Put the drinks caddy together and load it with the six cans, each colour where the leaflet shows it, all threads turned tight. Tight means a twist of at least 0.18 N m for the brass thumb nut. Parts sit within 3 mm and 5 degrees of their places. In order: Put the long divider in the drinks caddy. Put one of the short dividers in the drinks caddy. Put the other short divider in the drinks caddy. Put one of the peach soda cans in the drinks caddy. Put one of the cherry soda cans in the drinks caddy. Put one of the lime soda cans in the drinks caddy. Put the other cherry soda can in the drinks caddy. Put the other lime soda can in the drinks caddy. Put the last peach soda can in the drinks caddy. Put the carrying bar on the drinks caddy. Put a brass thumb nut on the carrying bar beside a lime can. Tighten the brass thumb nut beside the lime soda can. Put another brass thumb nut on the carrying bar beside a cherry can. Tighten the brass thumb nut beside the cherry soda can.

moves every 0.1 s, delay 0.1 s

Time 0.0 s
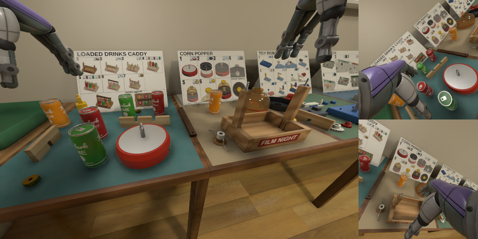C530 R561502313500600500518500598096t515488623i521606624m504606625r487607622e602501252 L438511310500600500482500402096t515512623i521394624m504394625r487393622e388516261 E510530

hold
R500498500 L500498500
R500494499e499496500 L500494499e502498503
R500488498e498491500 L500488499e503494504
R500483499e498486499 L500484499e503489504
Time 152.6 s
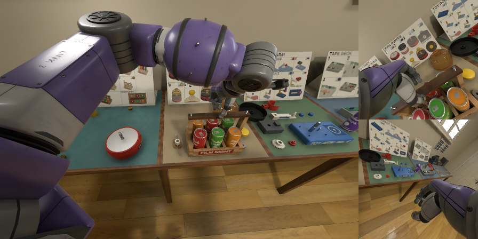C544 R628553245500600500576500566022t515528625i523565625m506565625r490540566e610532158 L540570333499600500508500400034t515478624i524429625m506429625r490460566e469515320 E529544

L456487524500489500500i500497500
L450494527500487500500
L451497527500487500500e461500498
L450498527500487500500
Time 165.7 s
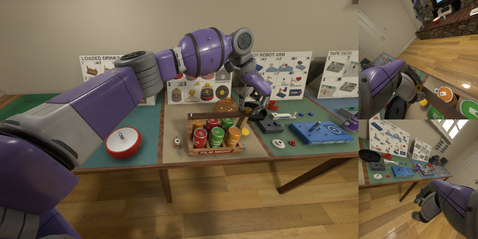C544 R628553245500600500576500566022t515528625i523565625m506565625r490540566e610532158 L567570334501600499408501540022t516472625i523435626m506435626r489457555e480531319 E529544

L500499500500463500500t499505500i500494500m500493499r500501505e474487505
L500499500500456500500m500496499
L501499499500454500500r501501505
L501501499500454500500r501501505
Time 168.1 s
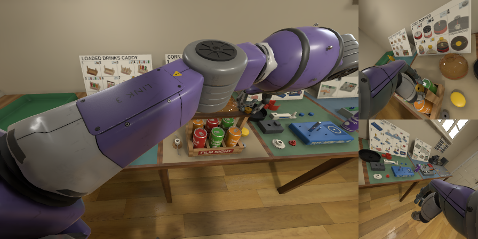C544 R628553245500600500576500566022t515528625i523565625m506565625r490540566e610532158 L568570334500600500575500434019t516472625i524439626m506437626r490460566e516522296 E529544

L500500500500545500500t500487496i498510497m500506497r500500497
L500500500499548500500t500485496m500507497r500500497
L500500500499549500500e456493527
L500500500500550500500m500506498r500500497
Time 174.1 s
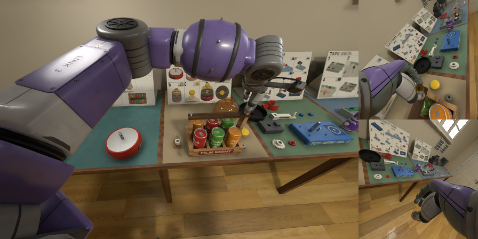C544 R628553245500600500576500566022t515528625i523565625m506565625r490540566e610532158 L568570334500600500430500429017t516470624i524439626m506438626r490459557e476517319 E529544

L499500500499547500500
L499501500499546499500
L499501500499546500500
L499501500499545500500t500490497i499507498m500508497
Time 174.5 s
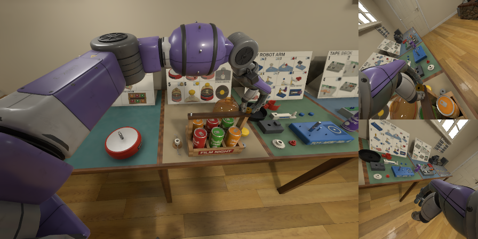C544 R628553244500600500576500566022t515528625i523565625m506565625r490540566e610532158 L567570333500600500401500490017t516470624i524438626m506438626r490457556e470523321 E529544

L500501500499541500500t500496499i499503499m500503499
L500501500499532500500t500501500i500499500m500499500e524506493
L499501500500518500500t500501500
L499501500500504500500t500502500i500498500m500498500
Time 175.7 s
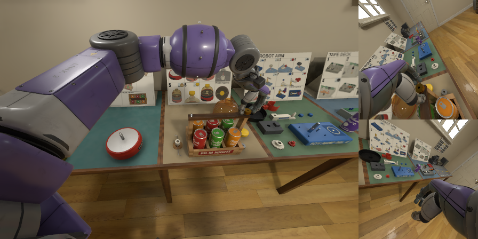C544 R628554245500600500576500566022t515528625i523565625m506565625r490540566e610532158 L567571334499600500408499460033t515477624i524429626m506429626r490460564e470521321 E529544

L501498501500450499500
L501499501501451500500
L501500500500449500500
L501500500500449501500e544496484
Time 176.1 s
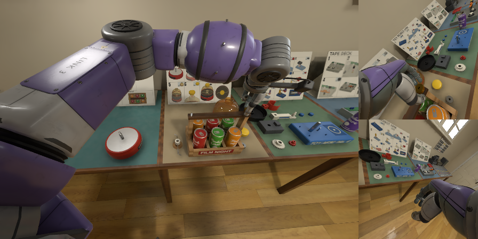C544 R628553245500600500576500566022t515528625i523565625m506565625r490540566e610532158 L568570334501600500457500410033t515477624i524429626m506429626r490460566e479518318 E529544

L500501500500450501500e546495480
L500500499500449501500e547497476
L500500499500449501500
L500501499499450501500
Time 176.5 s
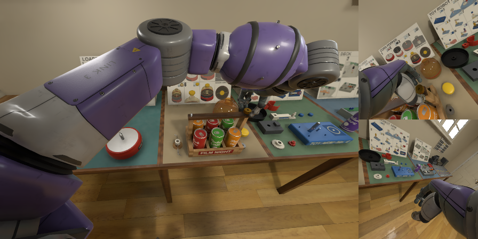C544 R628554245500600500576500566022t515528625i523565625m506565625r490540566e610532158 L568571334501600500529500404033t515477624i524429626m506429626r490460566e497517311 E529544

L500501499499454501500t500495500i500507500m500506500
L499501498499462501500
L499501498500475500500t500495500i500507500m500506500
L499501499500489500500t500495500i500507500m500506500
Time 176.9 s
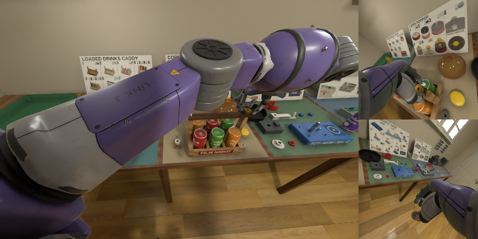C544 R628554245500600500576500566022t515528625i523565625m506565625r490540566e610532158 L568571334501600499579499439024t515473624i524435626m506434626r490460566e515522297 E529544

Lt501500500i500507500m500506500
L500500500m500501499
Lt501493498i499503498m500502498
L501500499500500500500t501486497i498504498m500504498r500500497
hold
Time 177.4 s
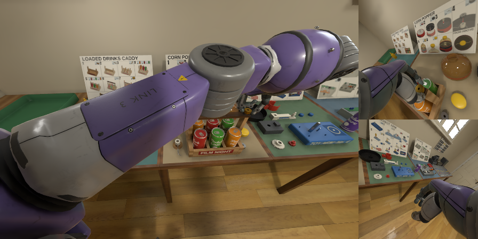C544 R628554245500600500576500566022t515528625i523565625m506565625r490540566e610532158 L568571334501600500582499443020t515473625i525440626m507437625r490460566e518523294 E529544

L500500500500506500500t501489497i499506498r500500497
L500500500500518500500m499506498r500500497
L500500500500531500500
L500500500500541500500r500500497e461486532
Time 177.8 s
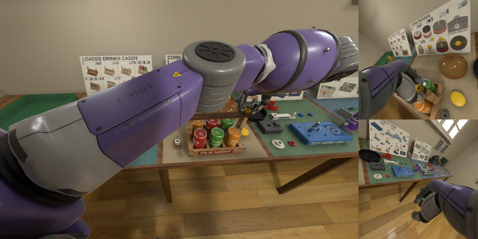C544 R628554245500600500576500566022t515528625i523565625m506565625r490540566e610532158 L568571334500600500575500433018t515471624i524439626m506437626r490460562e514522298 E529544

L500500500500547500500t500488497i498507498r500499497
L500500500500550500500t500486496m500506497
L500500500499550500500t499486496i498508497r500499498
L500500500499550500500r500499498e456498522
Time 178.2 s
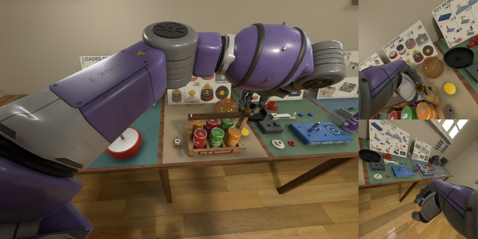C544 R628554245500600500576500566022t515528625i523565625m506565625r490540566e610532158 L568571334500600500518500402017t516471624i524439626m506438625r490459558e497518311 E529544

L500500500500549500500
L499500499500549500500r500499499e459503515
L499500500499550499500
L499500500499550500500
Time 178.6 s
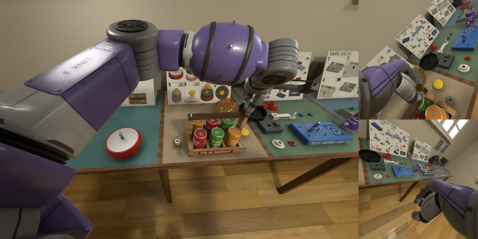C544 R628554245500600500576500566022t515528625i523565625m506565625r490540566e610532158 L568571334500600500456500410017t516471624i524439625m506438625r490458556e479518318 E529544

L499500500499549500500
L499500501499546499500
L499500501499545499500
L499500501500546500500e508516499
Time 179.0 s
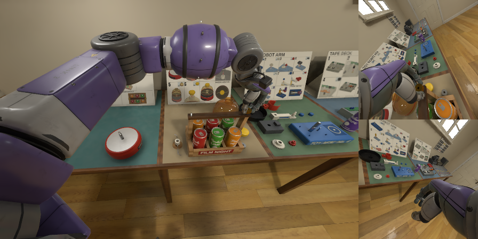C544 R628553245500600500576500566022t515528625i523565625m506565625r490540566e610532158 L567570333500600500405500469017t515470624i524438625m506437625r490457556e470524321 E529544

L500500501500544500500t499491497i499506498m500505498
L500500501499539500500t500498500i500502500m500502500
L500500500499530500500t500501500i500499500m500499500
L500501500499516500500t500501500i500499500m500498500
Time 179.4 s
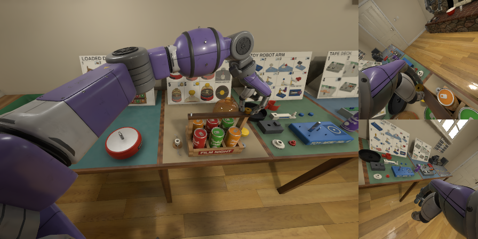C544 R628553245500600500576500566022t515528625i523565625m506565625r490540566e610532158 L567570334500600500405500531018t515470624i524438626m506437625r490457556e476530320 E529544

L500501500500501500500t500502500i500498500m500498500
L500501500500487500500t500502500i500498500m500497500
L500500500500476500500t500506500i500492500m500494500r500501502e479493505
L500500500500465500500t500505500i500493500r500501505
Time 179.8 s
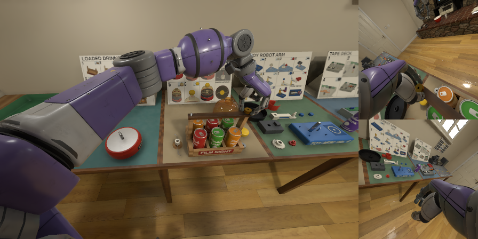C544 R628553245500600500576500566022t515528625i523565625m506565625r490540566e610532158 L567571334500600500407500537023t515473624i524436626m506434625r490457556e478531319 E529544

L500500500500458500500t500503500r500501505
L500500500499455499500i500499500r500501506
L501499499499455499500r500501505e498478499
Re500500500 L501500499500453500500
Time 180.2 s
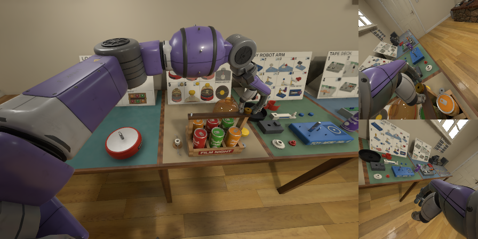C544 R628553245500600500576500566022t515528625i523565625m506565625r490540566e610532158 L567571334500600500402500481033t515477624i524429626m506429625r490459562e470525321 E529544

L501500500500451500500
L501498500500450499500r500500501
L501501500500449500500
L501500501500450500500
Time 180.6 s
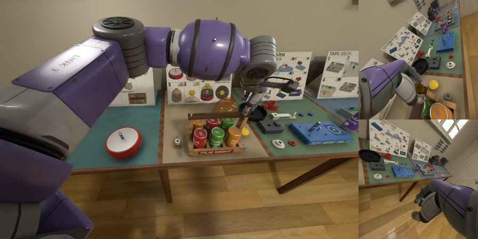C544 R628553245500600500576500566022t515528625i523565625m506565625r490540566e610532158 L568571334500600499438500422033t515477624i524429626m506429625r490460565e476516319 E529544

L501500500500449500500e543497483
L500500500500449501500
L500500499499449501500
L500502499499450501500e546508473
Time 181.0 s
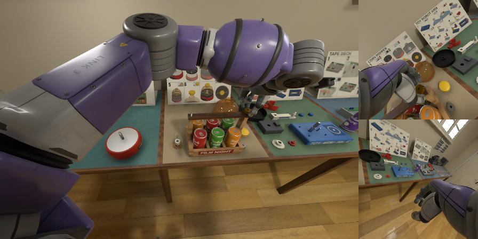C544 R628554245500600500576500566022t515528625i523565625m506565625r490540566e610532158 L568571334501600500505500400033t515477624i524429626m506429625r490460566e493516312 E529544

L500501499500451501500i500503499m501501500
L500500498500455501500t500496500i500507499m501505500
L500500498499464500500
L499500499499478500500t500496500m500505500
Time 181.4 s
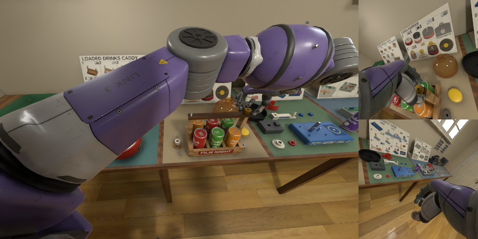C544 R628553245500600500576500566022t515528625i523565625m506565625r490540566e610532158 L568571334501600500569500428030t515476624i524432625m507431625r490460566e512520300 E529544

L499501499500491500500t500496500i500504500m500505500
Lm500505500
Lt500499500i500504500m500506500
Lt500498499i499500500m500502499
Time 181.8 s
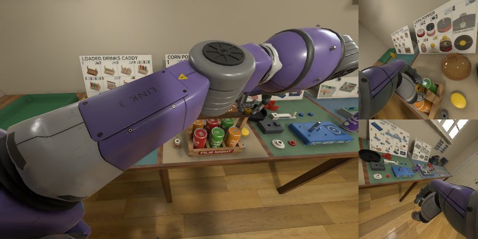C544 R628553245500600500576500566022t515528625i523565625m506565625r490540566e610532158 L568571334501600500582499443020t516472624i524438625m507437626r490460566e518523294 E529544

L501501500500509500500t500492498i499502499m499503498r500500499
L501501500500521500500t501486497i499504499m499505497r500500497
L500500500500533500500t501486496i499506498m499507497e467487530
L500500500500543500500i499507498m500508497r500500497
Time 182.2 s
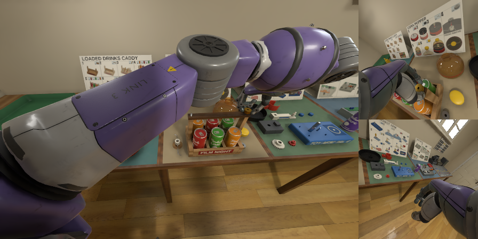C544 R628553245500600500576500566022t515528625i523565625m506565625r490540566e610532158 L568571334501600500569500428018t516470624i524438625m506437625r490459564e513521298 E529544

L499500500500548500500t499487496r500500497e457487530
L499500500499551500500
L500500500499550500500r500500497e455493523
L500500500500550500500
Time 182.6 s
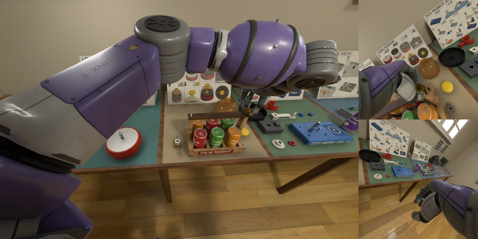C544 R628553245500600500576500566022t515528625i523565625m506565625r490540566e610532158 L568571334500600500506500400017t517470624i524439625m506437625r490459561e496516311 E529544

L499500500500550500500r500499497
Re501500500 L499500500500550500500e459505514
L499500500500550500500
L499500500499550500500t498488497r500499498
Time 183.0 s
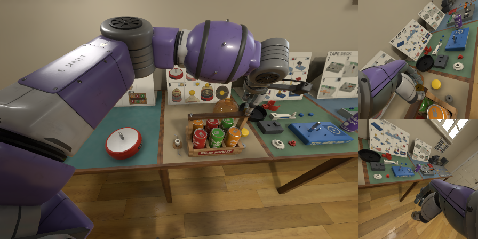C544 R628554245500600500576500566022t515528625i523565625m506565625r490540566e610532158 L568571333500600500438500422017t517470624i524438625m506437625r490459557e479517318 E529544

L499500501499549499500
L499500501499547499500
L499501501500546499500
L499501501500545500500
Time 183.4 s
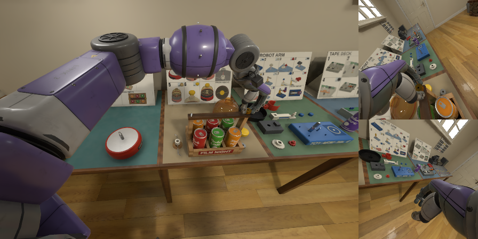C544 R628554245500600500576500566022t515528625i523565625m506565625r490540566e610532158 L568571333500600500402500481017t516470624i524438625m506437626r490458556e470523321 E529544

L500500501500543500500t499493498i499504499m500505498
L500500501499538500500t500499500i500501500m500501500e524510494
L500500501499527500500t500501500i500499500m500499500
L500501501t500501500i500498500m500498500
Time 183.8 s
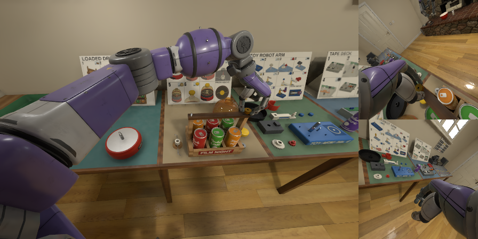C544 R628553245500600500576500566022t515528625i523565625m506565625r490540566e610532158 L567571333500600500407500538019t516471624i524438625m506436626r490458556e477530320 E529544

L500501500500498500500t499502500i500498500m500498500
L500501500500485500500t499502500i500497500m500497500
L500500501500474500500t499506500i500494500m500494500r500501503
L500500501500464500500t499504500r500501505e477486505
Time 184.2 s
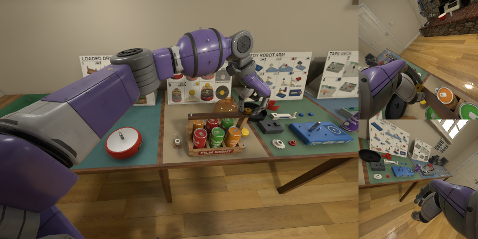C544 R628553245500600500576500566022t515528625i523565625m506565625r490540566e610532158 L567571334500600499405500530024t516473624i524435625m506433626r490458556e478530320 E529544

L500500500500458500500i500496500r500502508
L500500499500455500500r500501506
L500499499500454499500r500501505e497485499
L501499499500454499500
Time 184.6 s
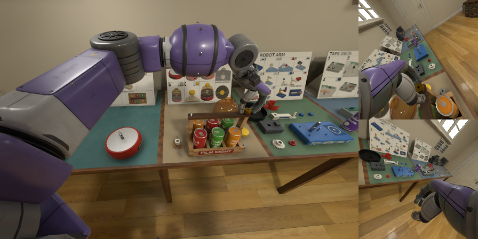C544 R628553245500600500576500566022t515528625i523565625m506565625r490540566e610532158 L567571334499600500405499469033t515477624i524430625m506429626r490460564e470522321 E529544

L501500500500451500500
L502500500500449500500
L502499500500450500500
L501500501500449500500e541494487
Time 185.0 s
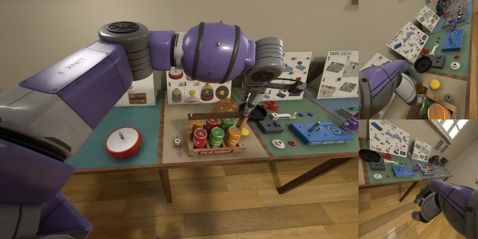C544 R628553245500600500576500566022t515528625i523565625m506565625r490540566e610532158 L568571334501600499448500415033t515477624i524430625m506429626r490460566e477519319 E529544

L500500501500450501500
Re501500500 L500500500500450501500e545495478
L500501499500450501500
L500499499500450501500
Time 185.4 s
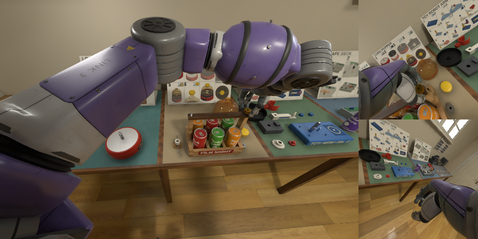C544 R628553245500600500576500566022t515528625i523565625m506565625r490540566e610532158 L568571334501600500517500402033t515477624i524430625m506429626r490460566e494517312 E529544

L500500499499450501500t500498500i500502500m500503499
L499501499499456501500t500495500i500505500m500506499
L499501498500466501500
L499501498500481500500t500496500i500505500m500504500
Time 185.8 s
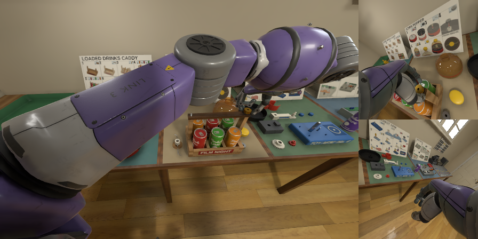C544 R628553245500600500576500566022t515528625i523565625m506565625r490540566e610532158 L568571334500600500575499434026t515474624i524433625m506433625r490460566e512521299 E529544

Lt500496500i500505500m500504500
L500501500500499500500t500496500i500505500m500504500
Lt500501500i500505500m500504500
Lt500498499i499501500m501500500
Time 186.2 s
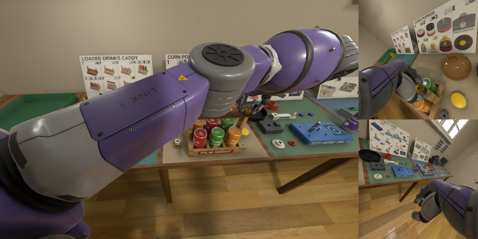C544 R628553245500600500576500566022t515528625i523565625m506565625r490540566e610532158 L568571334501600500582499443020t515472625i524438626m506437625r490460566e518523294 E529544

Lt501492498i499503499m500502499r500500499
Lt501486496i499505498m500504498r500500497
Lt501484496i499507498m499506498
Lt501486496r500500497
Lt501486496m500507497r500500497
Li499508497
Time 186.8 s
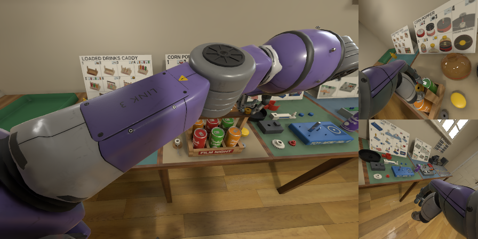C544 R628553245500600500576500566022t515528625i523565625m506565625r490540566e610532158 L568571334500600500582499443017t515470624i524438626m506437625r490460563e518523294 E529544

Lr500500497
hold
L501501500500505500500i498507498m499506498r500499497
L501501500500517500500
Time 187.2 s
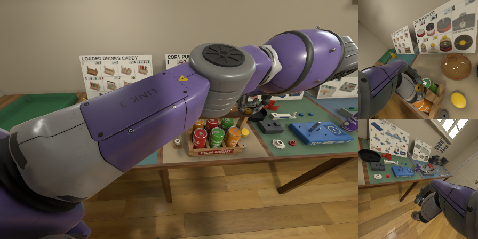C544 R628553245500600500576500566022t515528625i523565625m506565625r490540566e610532158 L568571334500600500582500442017t515470624i525439625m507438625r490460559e518523294 E529544

L501500500500530500500
L500500500500541500500r500499499e461486533
L500501500500547500500
L500501500500550500500
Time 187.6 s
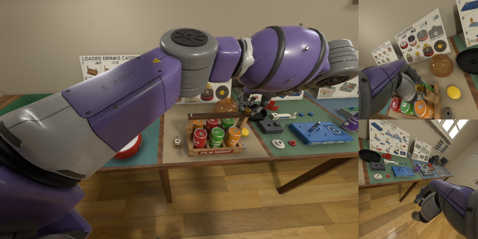C544 R628553245500600500576500566022t515528625i523565625m506565625r490540566e610532158 L568571334500600500546500411017t515470624i524438625m506437625r490459557e507520304 E529544

L500501500499550500500r499499499e455494526
L500501500499550500500
L500501500499550500500e456501519
L500501500500550500500
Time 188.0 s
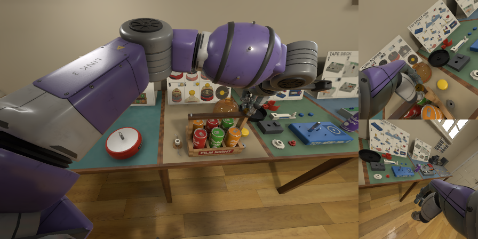C544 R628554245500600500576500566022t515528625i523565625m506565625r490540566e610532158 L568571334500600500475500403017t515470624i524438625m506438625r489457556e488517315 E529544

L500501500499551500500e462507512
L500501500499549500500
L500501500499549499500
L500501500499547499500
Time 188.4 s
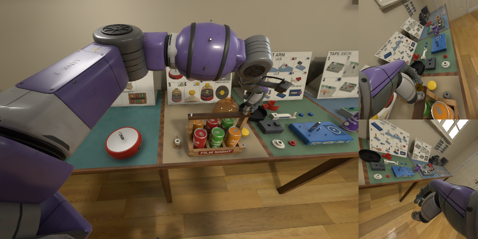C544 R628553245500600500576500566022t515528625i523565625m506565625r490540566e610532158 L568571333499600500422499438017t515470624i524438625m506437625r489457556e473520320 E529544

L500501500500546499500
L500501500500546500500
L500501500500545500500t500490497i499506498m500505498
L500501500500540500500t500497499i500502499m500502499
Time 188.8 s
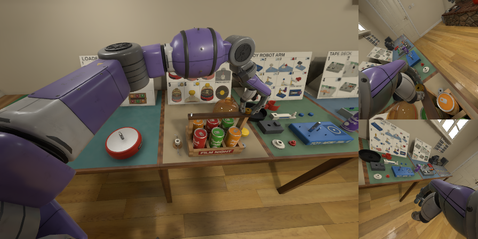C544 R628553245500600500576500566022t515528625i523565625m506565625r490540566e610532158 L568571333500600500400500508017t515470624i524438625m506438625r489457556e472528321 E529544

L500501500500532500500t500501500i500499500m500499500e525505494
L500500500500517500500t500501500i500498500m500498500
L500500500500503500500t500501500i500498500m500497500
L500500500500488500500t500502500i500497500m500497500
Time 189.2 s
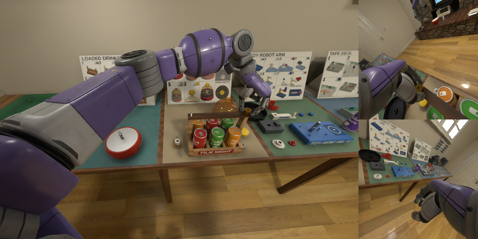C544 R628553245500600500576500566022t515528625i523565625m506565625r490540566e610532158 L568571333501600499410501544021t515472624i524437625m506436625r489457556e480531319 E529544

L500500501501477500500t500505500i500493500m500494500r500501502
L500500501501466500500t500506500i500493500r500501505
L500500500500459500500t500503500r501501505e480482504
L500499499500456500500m501498500r501501506
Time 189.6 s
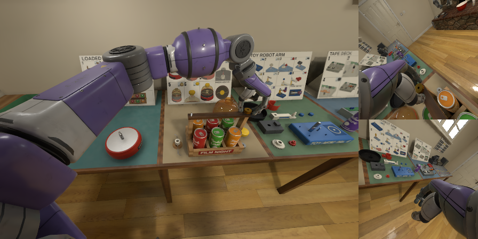C544 R628553245500600500576500566022t515528625i523565625m506565625r490540566e610532158 L568571334500600500400500507032t515477624i524430625m506430625r489459559e473529320 E529544

L500499499499455499500r500501505
L501499499499453499500r500501504e506491498
L501500500500451500500
L502500501500450500500r500500501
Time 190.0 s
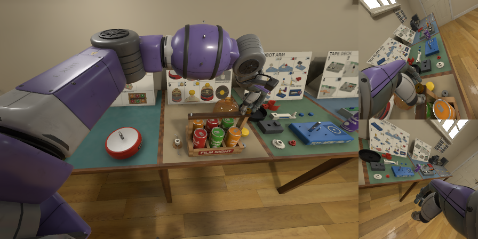C544 R628553245500600500576500566022t515528625i523565625m506565625r490540566e610532158 L568571333500600499418500443034t515477624i524429625m506429625r490460565e471522321 E529544

L501500501500450500500e535490490
L501500500500450500500
L500500500500450500500
L500500500500449501500e546495480
